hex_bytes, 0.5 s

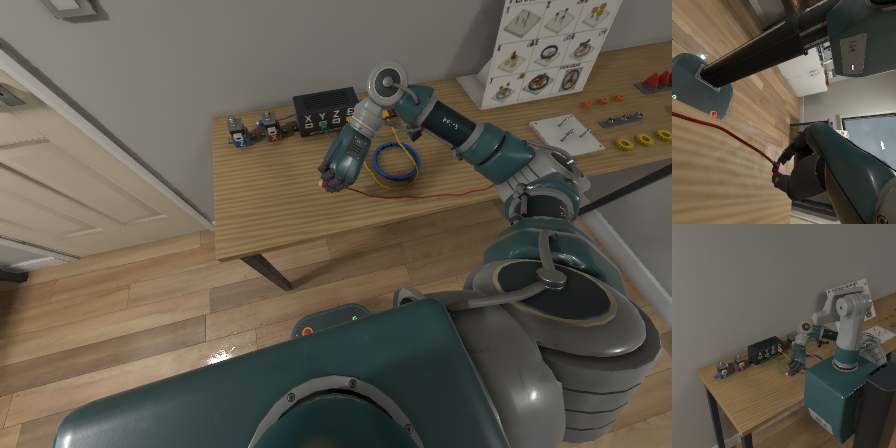R -14 439 310, -51 86 10, -19 -1 -98, 4, tips 15 33 124, 16 59 126, 7 45 63, -10 43 56, -22 41 51. Base. Camera 563, 0 91 42, 100 0 0

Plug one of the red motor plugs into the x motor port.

4FB5DE8CBA9380DBFFFFF80B8387E68137C47DE800800800800800800800800800800800800
